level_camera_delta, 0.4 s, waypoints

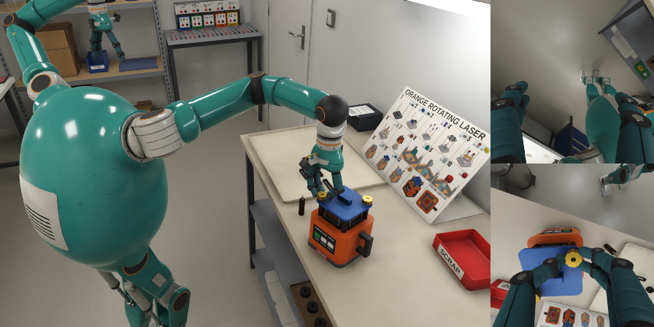R 183 588 734, 0 100 0, -58 0 81, 17, tips 0 -18 145, 12 17 146, -12 15 146. L -510 382 1313, 0 100 0, 82 0 -57, 126, tips 0 75 145, 12 -74 147, -12 -74 147. Base. Camera 772, -2 55 83, 100 3 0

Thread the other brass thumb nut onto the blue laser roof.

R497501498500601500485t500509496i500492498m500494498 L500500500 B500500500
